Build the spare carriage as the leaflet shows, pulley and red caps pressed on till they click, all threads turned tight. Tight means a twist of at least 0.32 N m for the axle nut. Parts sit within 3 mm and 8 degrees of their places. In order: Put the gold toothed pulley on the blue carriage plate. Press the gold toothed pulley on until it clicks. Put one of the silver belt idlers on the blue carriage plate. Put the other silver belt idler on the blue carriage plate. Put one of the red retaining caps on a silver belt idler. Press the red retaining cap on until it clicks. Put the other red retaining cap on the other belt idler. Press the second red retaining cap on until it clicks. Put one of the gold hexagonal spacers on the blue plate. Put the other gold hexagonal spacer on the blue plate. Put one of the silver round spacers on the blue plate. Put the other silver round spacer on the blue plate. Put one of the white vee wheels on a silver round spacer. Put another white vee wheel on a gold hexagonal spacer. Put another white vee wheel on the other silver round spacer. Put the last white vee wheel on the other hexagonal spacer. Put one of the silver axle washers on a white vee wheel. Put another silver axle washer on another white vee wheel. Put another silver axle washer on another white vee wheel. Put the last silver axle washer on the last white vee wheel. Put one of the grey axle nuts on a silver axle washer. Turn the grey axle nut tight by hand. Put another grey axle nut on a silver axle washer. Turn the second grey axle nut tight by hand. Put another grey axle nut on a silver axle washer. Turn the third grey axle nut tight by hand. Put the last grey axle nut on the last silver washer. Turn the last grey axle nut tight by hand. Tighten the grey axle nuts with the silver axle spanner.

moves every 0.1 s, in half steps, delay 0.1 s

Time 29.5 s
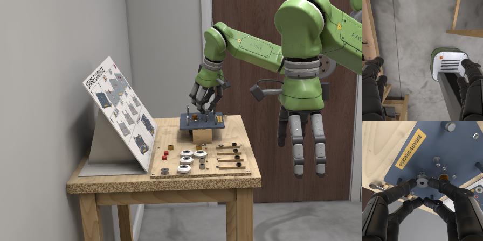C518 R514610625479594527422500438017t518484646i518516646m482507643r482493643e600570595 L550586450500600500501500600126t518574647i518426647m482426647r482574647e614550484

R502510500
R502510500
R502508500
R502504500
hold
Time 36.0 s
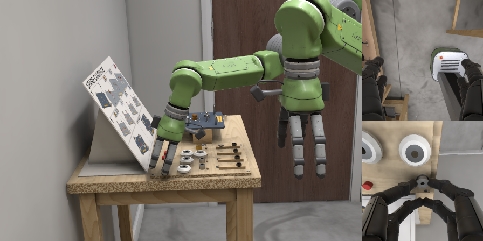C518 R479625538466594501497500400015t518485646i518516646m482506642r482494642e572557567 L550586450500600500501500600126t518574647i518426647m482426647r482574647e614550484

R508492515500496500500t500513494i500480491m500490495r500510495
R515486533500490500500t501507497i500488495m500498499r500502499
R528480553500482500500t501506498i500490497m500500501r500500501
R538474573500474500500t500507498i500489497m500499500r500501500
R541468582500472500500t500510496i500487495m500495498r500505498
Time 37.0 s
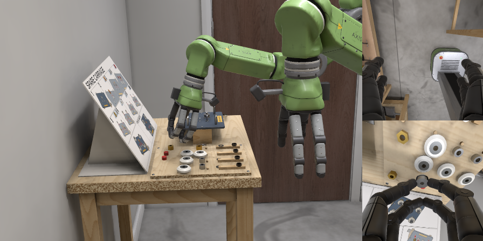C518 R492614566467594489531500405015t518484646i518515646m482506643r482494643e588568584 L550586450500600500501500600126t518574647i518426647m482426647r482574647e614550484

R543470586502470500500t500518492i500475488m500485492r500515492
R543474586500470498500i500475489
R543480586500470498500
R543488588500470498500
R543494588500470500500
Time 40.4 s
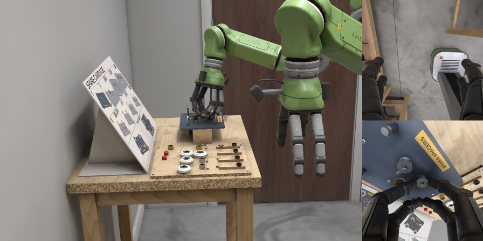C518 R513612610477594474575500434016t518484646i518516646m482507644r482493644e599568600 L550586450500600500501500600126t518574647i518426647m482426647r482574647e614550484

hold
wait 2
R502500502500502500500t500504498i500494498m500499499r500501499
Rt500501500i500499500m500499500r500501500
Rt500499500i500501500m500501500r500499500
Rt500498500i500502500m500502500r500498500
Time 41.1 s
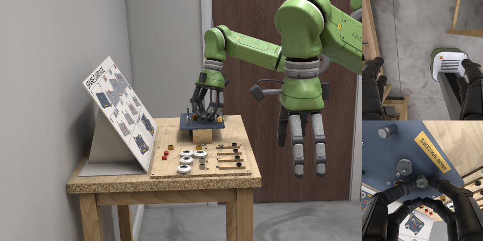C518 R513613610477594474574500433017t518483646i518516647m482507644r482493644e599568600 L550586450500600500501500600126t518574647i518426647m482426647r482574647e614550484

Rt500498500i500502500m500503500r500497500
R502496500t500497500i500503500m500503500r500497500
R502486500t500492500i500508500m500513502r500487502
R502474498502502500500t500491500i500509500m500516502r500484502
R499464494505514493500t500494500m500515502r500485502
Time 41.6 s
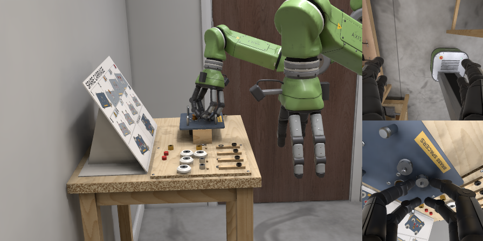C518 R513612610477594475574500433027t518478647i518521647m482512644r482488644e599568600 L550586450500600500501500600126t518574647i518426647m482426647r482574647e614550484

R495458488512528485500
R488466479521550472500m500505501r500495501
R483480474524566461500
R486494477521558466500
R490502485512538477500
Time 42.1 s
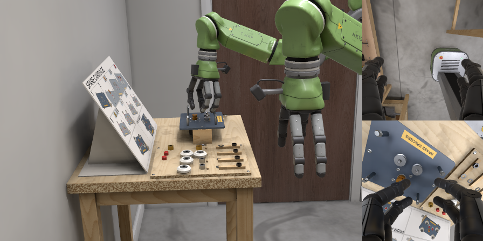C518 R512605607490599494547499412039t518472647i518528647m482527646r482473646e591563597 L550585450500600500501500600126t518574647i518426647m482426647r482574647e614550484

R497504494505518487500
hold
hold
hold
Rt500499500m500501500r500499500
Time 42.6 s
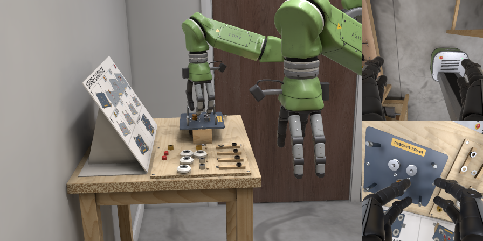C518 R511605605500600501531500405040t518472647i518528647m482527647r482473647e585559595 L550586450500600500501500600126t518574647i518426647m482426647r482574647e614550484

Rt500493502i500507502m500507502r500493502
Rt500482504i500522504m500522504r500478504
Rt500464502i500534502m500536502r500464502
Rt500462498i500536498m500536498r500464498
Ri500527496m500526496r500474496
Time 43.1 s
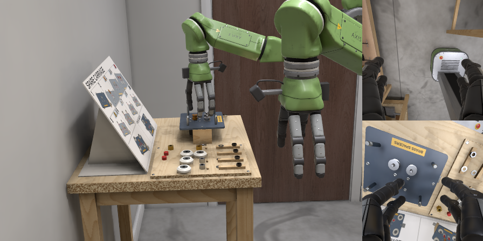C518 R510605605500600500531500405078t518453651i518547651m482548651r482452651e585559595 L550586450500600500501500600126t518574647i518426647m482426647r482574647e614550484

Rt501487497
hold
hold
Rt500506500i500498500m500498500r500502500
R500498498t500512500i500492500m500492500r500508500
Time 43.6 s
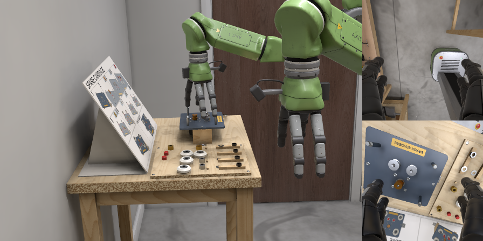C518 R511605605500600500531500405126t519425647i518574647m482573647r482427647e585559595 L550586450500600500501500600126t518574647i518426647m482426647r482574647e614550484

R495498492498498502500t500512500i500489500m500489500r500511500
R493498489498498504500t500509499i500490499m500489499r500511499
R488498485499500506500t500506499i500490499m500490499r500510499
R484498480499500506500t500505500i500490500m500489500r500511500
R479498476499498506500t500505500i500489500m500488500r500512500
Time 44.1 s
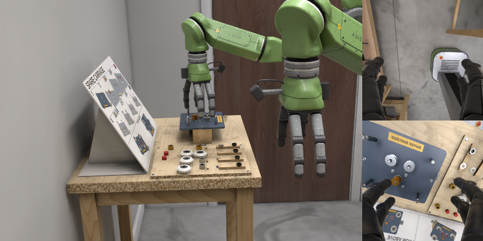C518 R509605603498600499532500405103t519441647i518560647m482559647r482441647e585560595 L550586450500600500501500600126t518574647i518426647m482426647r482574647e614550484

R477498474497498506500t500506500i500488500m500488499r500512499
R477496474497498508500t500507500i500489498m500488495r500512495
R479498474497498508500t500508500i500488492m500488489r500512489
R477498474497498508500t500508500i500488487m500487486r500513486
R477496474497498508500t500509496i500488486m500489489r500511489
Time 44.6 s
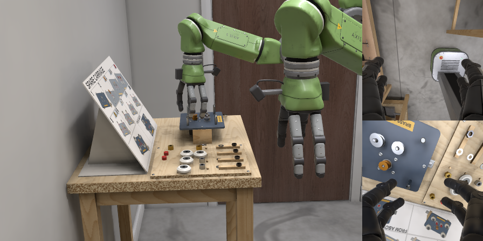C518 R502605596492600497533500406076t519450647i518542644m482539642r482461642e582560593 L550586450500600500501500600126t518574647i518426647m482426647r482574647e614550484

R477498474497498508500t500509492i500490491m500489494r500511494
R479502474497498508500t500509489i500490496m500490498r500510498
R479506474497498508500t500512487i500490499m500489499r500511499
R477508474497498508500t500510492i500489500m500495500r500505500
R477512474499498508500t500508496i500495500m500495500r500505500
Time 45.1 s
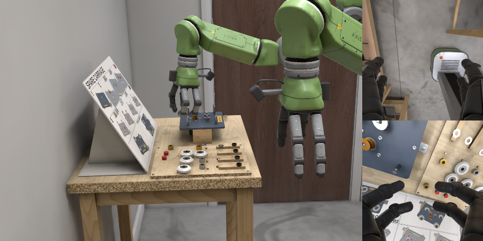C518 R496605589486599494535500406043t519466635i518525631m482522631r482478631e580561591 L550586450500600500501500600126t518574647i518426647m482426647r482574647e614550484

R479514474499498508500t500506499i500496500
R479516474497498508500t500505499
R479518474497498508500t500507500
R477520474497498508500t500506500
R479522474497500508500t500503500
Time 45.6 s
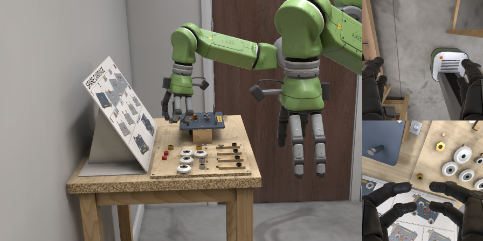C518 R490609582480598492537500407026t519476631i518518631m482518631r482482631e578562588 L550586450500600500501500600126t518574647i518426647m482426647r482574647e614550484

R477520476497500508500t500502498i500495498m500496498r500504498
R479520474497498508500t500502500i500499500m500499500r500501500
R479518474497498508500t500502499i500497499m500497499r500503499
R479520476497498508500t500501501i500502501m500502501r500498501
R480518480497498508500
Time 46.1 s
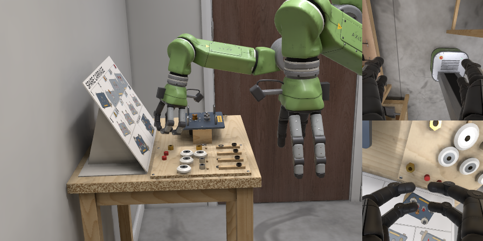C518 R483615575474596490538500407018t519482630i518515630m482516630r482484630e576563586 L550586450500600500501500600126t518574647i518426647m482426647r482574647e614550484

R484516482497498506500
R490512485
R493510491498500504500
R497508494
R500504498
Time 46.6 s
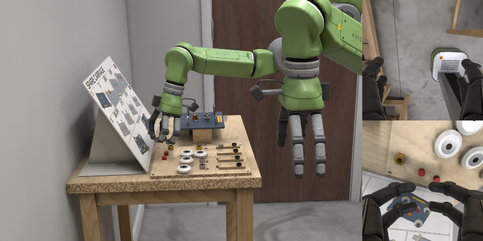C518 R478620570470594487539500408019t519483631i518517631m482517631r482483631e575562585 L550586450500600500501500600126t518574647i518426647m482426647r482574647e614550484

hold
hold
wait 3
R502498504
hold
R502498502
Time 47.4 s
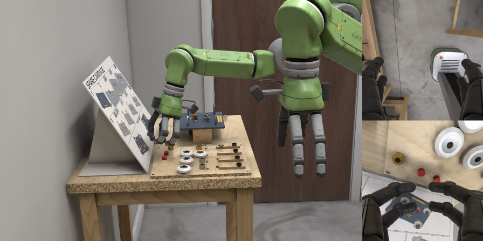C518 R478621569469594487539500408019t519483631i518517631m482517631r482483631e575563585 L550586450500600500501500600126t518574647i518426647m482426647r482574647e614550484

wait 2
R502500500
R502506502
R502510502
R502510502
R502510500500498502500
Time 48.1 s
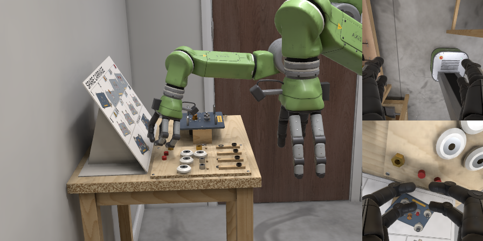C518 R478622570469594487539500408019t519483631i518517631m482517631r482483631e575563585 L550586450500600500501500600126t518574647i518426647m482426647r482574647e614550484

R502510500
R502510502
R502510502
R502512502
R502510502
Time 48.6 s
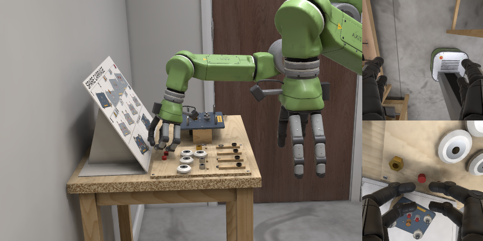C518 R478625570469594487540500408019t519483631i518517631m482517631r482483631e575564585 L550586450500600500501500600126t518574647i518426647m482426647r482574647e614550484

R502510502
R502510500
R502510500
R502508500
R502506502
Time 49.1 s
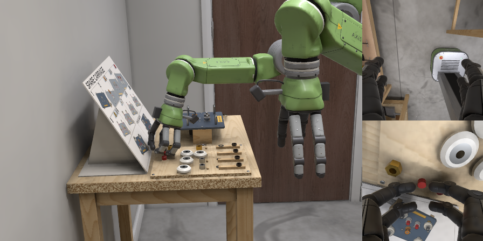C518 R478629570469594487540500408019t519483631i518517631m482517631r482483631e575564585 L550586450500600500501500600126t518574647i518426647m482426647r482574647e614550484

R502502502
R502500502
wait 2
Rt500505500i500495500m500495500r500505500
hold
Rt500505500i500495500m500495500r500505500
Rt500499500i500500501m500495500r500505500
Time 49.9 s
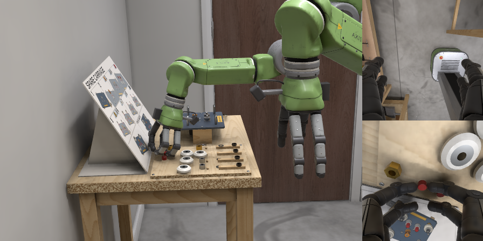C518 R478629570469594487540500408012t519486631i518514631m482514631r482486631e575564585 L550586450500600500501500600126t518574647i518426647m482426647r482574647e614550484

Ri500501500m500495500r500505500
Rm500495500r500505500
Rm500495500r500505500
Rt500501500i500499500m500499500r500501500
Rt500503499i500496498m500497497r500503497
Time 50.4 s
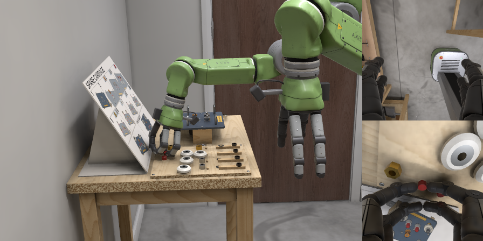C518 R478629570469594487540500408013t519486630i518514630m482507631r482493631e575564585 L550586450500600500501500600126t518574647i518426647m482426647r482574647e614550484

Ri500495498m500497497r500503497
Rt500504499i500494498m500496498r500504498
Rt500502499i500496499m500498499r500502499
R504494504i500497499
R509486509m500498499r500502499
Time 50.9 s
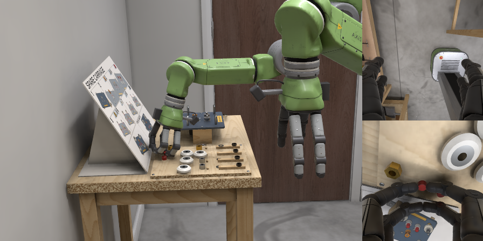C518 R478629570469594487540500408010t519487630i518513630m482506630r482494630e575564585 L550586450500600500501500600126t518574647i518426647m482426647r482574647e614550484

R519474524500496500500
R532462541498494500500
R540450556498492500500
R547444564500490500500
R549442567500490498500
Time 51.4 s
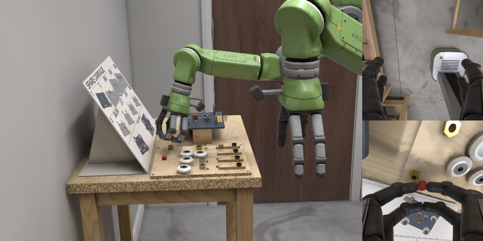C518 R485620579469594485544500410010t519487630i518513630m482506630r482494630e581567589 L550586450500600500501500600126t518574647i518426647m482426647r482574647e614550484

R549442567500490498500i500496498
R547448568500490498500t500503499i500495498m500497499r500503499
R547456569502490498500t500504499m500496498r500504498
R549468567502490498500
R549482567500490498500i500495498
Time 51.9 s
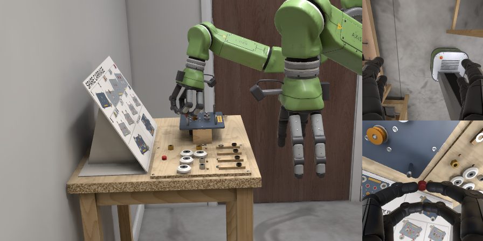C518 R496608595470594482551500414010t519487630i518513630m482506630r482494630e589568595 L550586450500600500501500600126t518574647i518426647m482426647r482574647e614550484

R549496567500488498500
R549506567500488500500
R547514564500490500500
R542522556500492498500t500503499m500497499r500503499
R533522543500494498500t500502499i500496498
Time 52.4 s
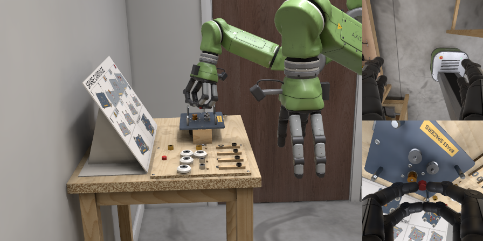C518 R509608614472594479560500420010t519487631i518513631m482506630r482494630e596569601 L550586450500600500501500600126t518574647i518426647m482426647r482574647e614550484

R521518524m500498499r500502499
R509510511
R504504504502500500500
hold
hold
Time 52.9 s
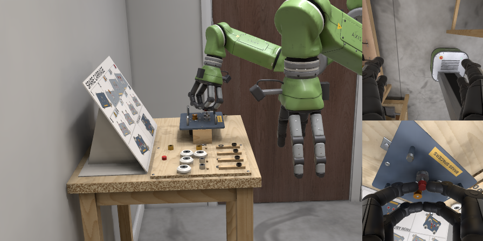C518 R512611619473594479561500421010t519487631i518513631m482506630r482494630e598570603 L550586450500600500501500600126t518574647i518426647m482426647r482574647e614550484

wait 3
R502500500
R500502498
R500506498
R502508500
R502510500
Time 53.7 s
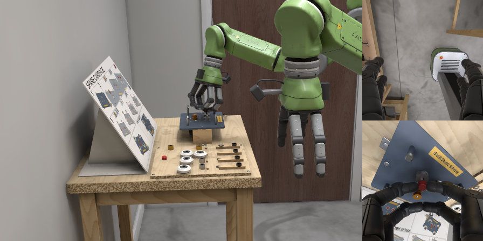C518 R512612619473594479562500421010t519487631i518513631m482506630r482494630e598570603 L550586450500600500501500600126t518574647i518426647m482426647r482574647e614550484

R502508500
hold
hold
hold
Ri500497499
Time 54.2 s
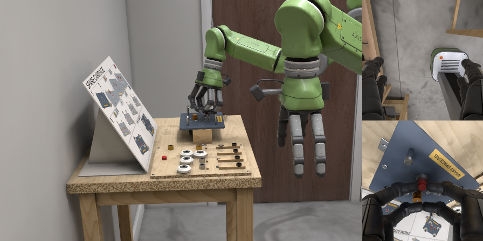C518 R512614619473594479562500421010t519487631i518513630m482506630r482494630e598571602 L550586450500600500501500600126t518574647i518426647m482426647r482574647e614550484

R500498500500502500500t500501500i500499500m500499500r500501500
Rt500499500i500501500m500501500r500499500
hold
Rt500498500i500501500m500502500r500498500
R502496500t500497500i500502500m500503500r500497500
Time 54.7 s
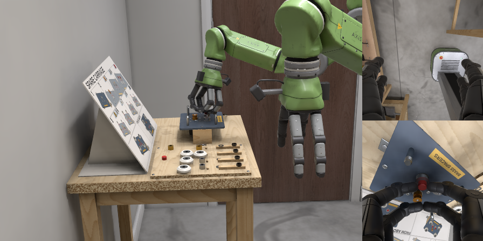C518 R512614619473594479561500421012t519486631i518514631m482507630r482493630e598571603 L550586450500600500501500600126t518574647i518426647m482426647r482574647e614550484

R502484500t500496500i500504500m500504500r500496500
R504474498500498500500t500495500i500506500m500510500r500490500
R507478493t500497500i500504500m500509500r500491500
R513488489t500499500i500501500
R513498487
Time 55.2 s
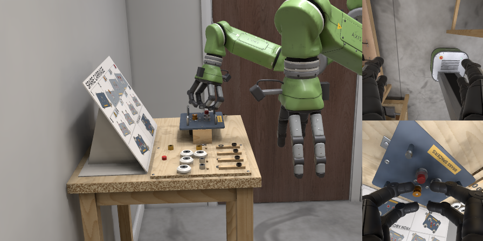C518 R512610619473594479561500421023t519480631i518519631m482516630r482484630e598570602 L550586450500600500501500600126t518574647i518426647m482426647r482574647e614550484

R509504487
R505512493m500501500
R504518498
R502518500
R504520500
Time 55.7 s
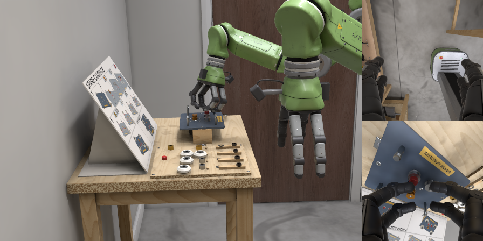C518 R514612617473594479562500421022t519481630i518519631m482519630r482481630e600571601 L550586450500600500501500600126t518574647i518426647m482426647r482574647e614550484

R504518498
hold
R506508497t500498504
R506500497
R504492498t499498505
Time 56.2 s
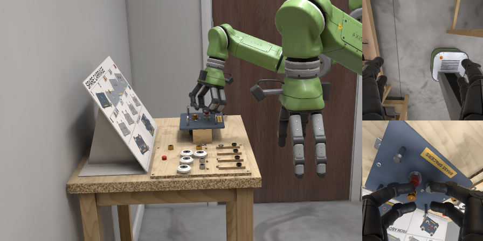C518 R514613617473594480562501421021t519482628i518519631m482519631r482481630e600571601 L550586450500600500501500600126t518574647i518426647m482426647r482574647e614550484

R504488498498500500500t499498504
hold
Rt500499500
Rt501501498
hold
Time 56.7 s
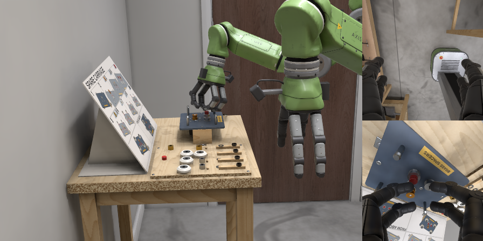C518 R514611616473594479562500421023t518480633i518519631m482519631r482481630e600571601 L550586450500600500501500600126t518574647i518426647m482426647r482574647e614550484

R500496500t500503498i500499500m500498500r500501500
R497494494500502500500t500503498i500497499m500497499r500503499
R490490483500506500500t500502499i500499500m500498500r500501500
R476484464500514500500t500501499i500497499m500498499r500503499
R462478448500520500500t500500501i500500501m500500501r500500501
R453482434500524502500
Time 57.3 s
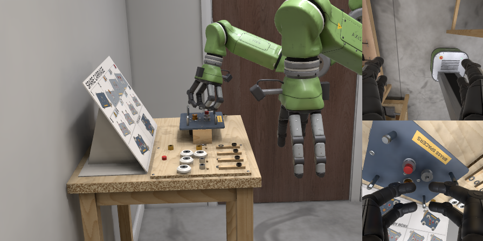C518 R511609611472594481556500417017t518483630i518516630m482517630r482484630e599571600 L550585450500600500501500600126t518574647i518426647m482426647r482574647e614550484

R448488429500526502500
R450498427500526500500i500501500
R450506429500526500500
R450518429498528502500
R450526429498528502500
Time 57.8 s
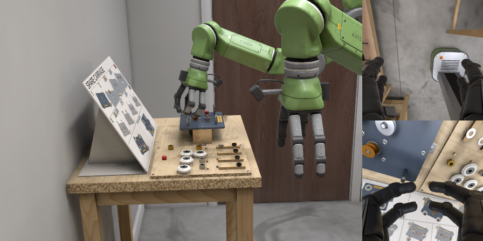C518 R497608592469594489535500406019t518483631i518517631m482517631r482483631e592570594 L550586450500600500501500600126t518574647i518426647m482426647r482574647e614550484

R450536427500526502500
R450544427500526502500
R450548429500528502500
R451546431498526502500
R455540436498524502500
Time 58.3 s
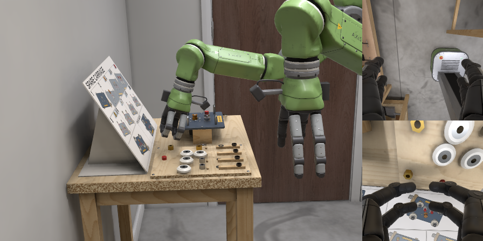C518 R485618575467594496513500401019t518483631i518518631m482517631r482483631e582568585 L550586450500600500501500600126t518574647i518426647m482426647r482574647e614550484

R464532445500522502500
R478522464500514502500
R490514483498506502500
hold
hold
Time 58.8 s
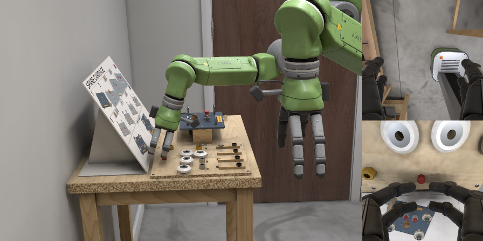C518 R476626563466594501497500400019t518483631i518518631m482517631r482483631e573562578 L550586450500600500501500600126t518574647i518426647m482426647r482574647e614550484

R502500502
hold
hold
hold
R502500504
R504506504502502500500
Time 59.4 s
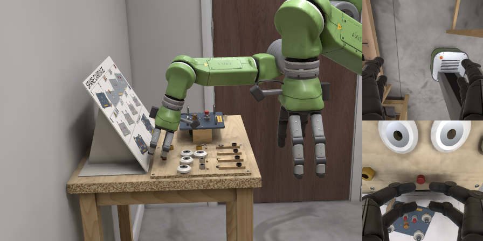C518 R476626562466594501497500400019t518483631i518518631m482517631r482483631e573563578 L550586450500600500501500600126t518574647i518426647m482426647r482574647e614550484

R504510504
R504510502
R502510502
R502508502
hold
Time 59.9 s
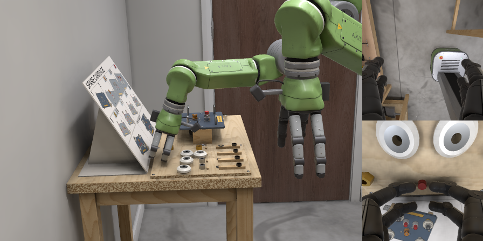C518 R477629563466594502496501400019t518483631i518518631m482517631r482483631e573563578 L550586450500600500501500600126t518574647i518426647m482426647r482574647e614550484

R502500502
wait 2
Rt500505500i500495500m500494500r500505500
hold
Ri500495500r500506500
Rt500498500i500500501m500494500r500506500
Ri500501500m500494500r500506500
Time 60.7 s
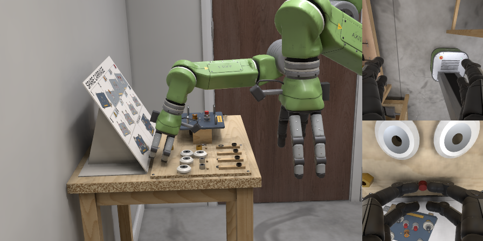C518 R477629563466594502496500400011t518487631i518514631m482512631r482488631e573563578 L550586450500600500501500600126t518574647i518426647m482426647r482574647e614550484

Rm500494500r500506500
Rt500501500i500498500m500499499r500502499
Rt500504499i500494498m500496497r500504497
Rt500505499i500493498
Rr500504497
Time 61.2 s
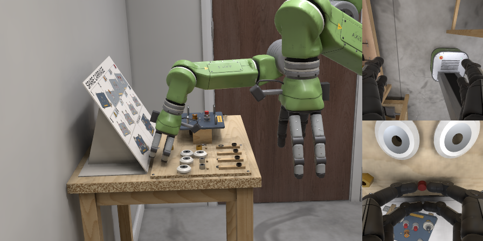C518 R477629563466594502496501400011t518486630i518513630m482507631r482493631e573563578 L550586450500600500501500600126t518574647i518426647m482426647r482574647e614550484

R505496506t500503499i500496499m500497499r500502499
R509490511498504500500t500502499m500498499
R519478530498512500500
R536468553500520500500i500496498
R549458569500526500500
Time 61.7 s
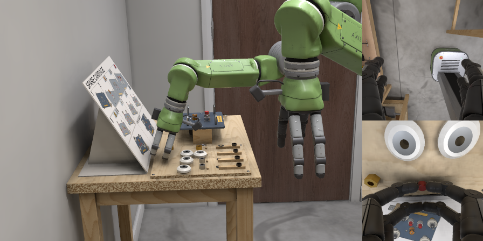C518 R478627566466594502492500400010t518487631i518513631m482506630r482494630e576564579 L550586450500600500501500600126t518574647i518426647m482426647r482574647e614550484

R556454579500530500500
R557452585500532500500
R557452585502532500500t500503498m500497498r500503498
R557456585502532498500i500495497
R559464584502532498500t500504498i500494497m500495498r500504498
